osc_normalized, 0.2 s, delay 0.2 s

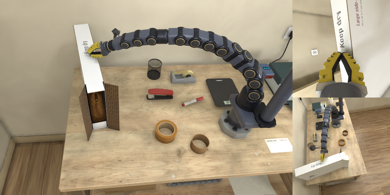R 698 -201 1214, 82 -26 -51, -49 14 -86, 0. Camera 604 670 1878, -12 -66 -74, -99 11 7

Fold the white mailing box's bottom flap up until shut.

[-0.084, 0.084, 0.083, -0.001, 0.068, 0.126, 1.00]
